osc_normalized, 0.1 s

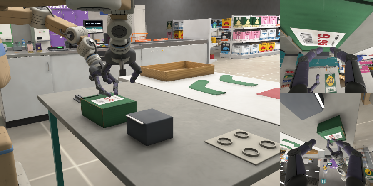R 436 -183 191, 29 57 -77, -89 46 0, 59, tips 0 -38 146, 0 38 147. L 488 -6 104, 15 -63 -77, 98 21 2, 18, tips 0 17 146, 0 -17 147. Base. Camera 27 -927 358, 53 81 -24, 83 -55 -3

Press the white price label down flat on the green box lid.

[0.000, 0.000, 0.000, 0.000, 0.000, 0.000, 0.06, 0.000, 0.000, 0.000, 0.000, 0.000, 0.000, -0.002, 0.064, -0.021, 0.000, 0.000, 0.000, 0.72, 0.000, 0.000, 0.000, 0.000, 0.000, 0.000, 0.000, 0.000, 0.000]
